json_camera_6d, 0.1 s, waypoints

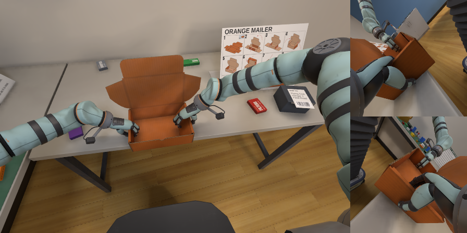R 42 35 667, -5 60 80, -98 11 -14, 35, tips 13 16 104, 17 61 105, 3 65 105. L -177 77 657, 15 57 81, -97 24 1, 4, tips 12 -32 103, 17 -49 104, 3 -49 106. Base. Head -8 49. Camera 588, 1 -60 -80
{"right": {"position": [0.042, 0.035, 0.667], "rotation": [0.177, 0.790, -0.587, -0.983, 0.113, -0.145], "gripper": 0.035, "thumb": [0.013, 0.016, 0.104], "index": [0.017, 0.061, 0.105], "middle": [0.003, 0.065, 0.105]}, "left": {"position": [-0.177, 0.077, 0.657], "rotation": [0.186, 0.787, -0.588, -0.971, 0.239, 0.014], "gripper": 0.004, "thumb": [0.012, -0.032, 0.103], "index": [0.017, -0.049, 0.104], "middle": [0.003, -0.049, 0.106]}, "base": [0.000, 0.000, 0.000], "head": [-0.148, 0.847]}

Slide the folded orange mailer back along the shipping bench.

{"right": {"position": [0.042, 0.036, 0.671], "rotation": [0.179, 0.788, -0.589, -0.983, 0.121, -0.136], "gripper": 0.018, "thumb": [0.014, 0.021, 0.104], "index": [0.017, 0.057, 0.105], "middle": [0.003, 0.063, 0.105]}, "left": {"position": [-0.178, 0.085, 0.667], "rotation": [0.186, 0.788, -0.587, -0.970, 0.241, 0.016], "gripper": 0.000, "thumb": [0.014, -0.048, 0.097], "index": [0.017, -0.040, 0.101], "middle": [0.003, -0.042, 0.102]}, "base": [0.000, 0.000, 0.000], "head": [-0.142, 0.845]}
